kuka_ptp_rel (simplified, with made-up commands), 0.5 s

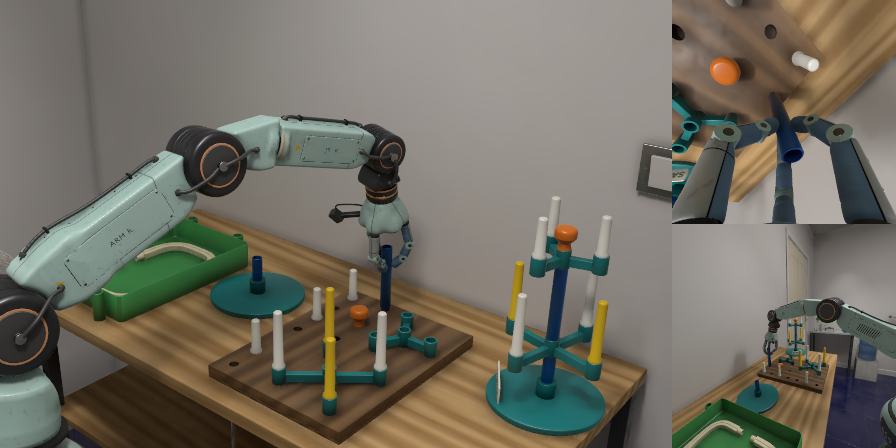R joints 37 48 46 12 66 -26, 568 -407 130, 21 -5 -98, 95 -24 22, 15, tips 0 -15 145, 15 8 146, -13 8 146. Torso joints 214. Base. Camera -902 -734 821, 89 26 -38, 29 -96 2

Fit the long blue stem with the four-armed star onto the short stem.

PTP_REL {A1 2.49, A2 -9.84, A3 9.49, A4 0.12, A5 1.04, A6 1.06}
GRIP(13.9)
SET_middle({middle_x -0.1, middle_y 0.3, middle_z 1.1})
